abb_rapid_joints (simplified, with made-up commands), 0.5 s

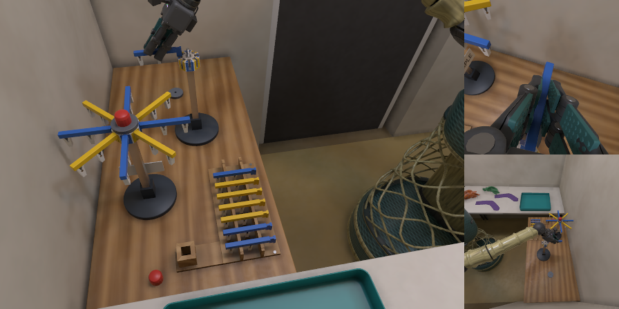R joints 129 48 47 82 91 53 44, 964 -463 1039, 60 -12 -79, -20 -98 -1, 11. Torso joints 506. Base. Camera 1056 314 1497, -24 -60 -76, -93 37 0
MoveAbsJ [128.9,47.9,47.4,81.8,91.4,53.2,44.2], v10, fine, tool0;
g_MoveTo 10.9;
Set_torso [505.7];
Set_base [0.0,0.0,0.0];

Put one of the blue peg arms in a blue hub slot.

MoveAbsJ [128.4,48.1,47.0,82.4,90.6,52.3,45.1], v30, fine, tool0;
g_MoveTo 0.3;
